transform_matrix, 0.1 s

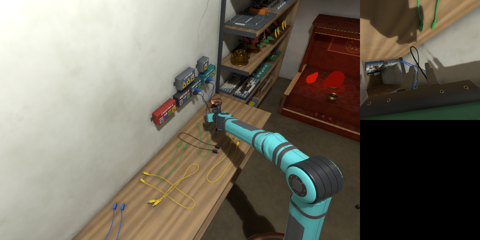R 801 -399 129, 74 -48 -47, 57 82 6, 26. Camera 213 449 1037, 52 -51 -68, -73 -68 -6
matrix: -0.353 0.567 0.744 0.801 0.309 0.821 -0.479 -0.399 -0.883 0.061 -0.466 0.129; gripper: 0.026

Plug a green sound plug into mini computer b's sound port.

matrix: -0.414 0.668 0.618 0.829 0.392 0.744 -0.541 -0.379 -0.821 0.018 -0.570 0.081
